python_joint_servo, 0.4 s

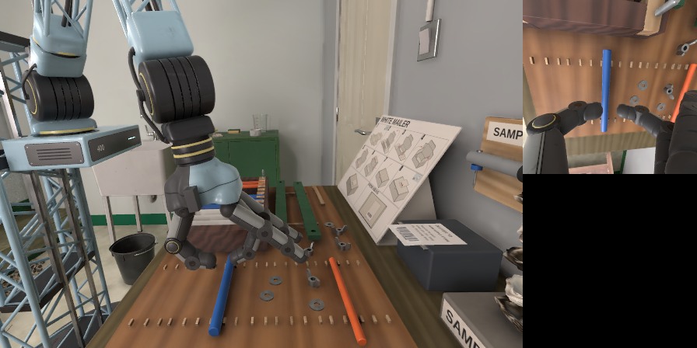R joints 41 39 -5 112 21 25 -59, 539 -428 65, 15 -1 -99, 99 -7 15, 21, tips 0 -23 158, 30 122 159, 0 21 160, -30 124 157. Torso joints 565. Camera 596 -820 322, 3 96 -27, 100 -4 -5
arm.servo_j([0.707, 0.675, -0.082, 1.951, 0.365, 0.428, -1.022])
arm.gripper.move(0.021)
arm.move_thumb(0.000, -0.023, 0.158)
arm.move_index(0.030, 0.122, 0.159)
arm.move_middle(0.000, 0.021, 0.160)
arm.move_ring(-0.030, 0.124, 0.157)
torso.move(0.565)

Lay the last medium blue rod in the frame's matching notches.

arm.servo_j([0.730, 0.738, -0.053, 1.946, 0.376, 0.369, -1.040])
arm.move_index(0.030, 0.125, 0.156)
arm.move_ring(-0.030, 0.125, 0.157)
